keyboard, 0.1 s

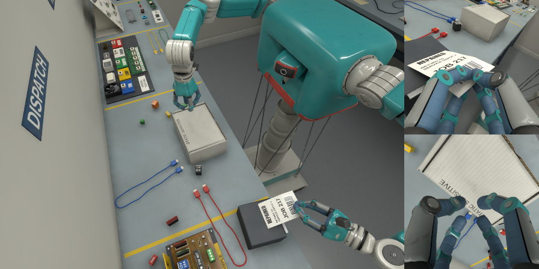R -80 566 546, 0 100 0, 37 0 -93, 24, tips 0 -19 123, 18 0 123, 0 18 123, -19 0 123. L 250 644 196, -75 23 62, 16 -85 51, 0, tips 0 6 123, 7 0 123, 0 -6 123, -7 0 124. Base. Camera 761, -4 81 59, 100 5 0

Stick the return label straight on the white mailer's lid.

L> a11 r6 w18 q1
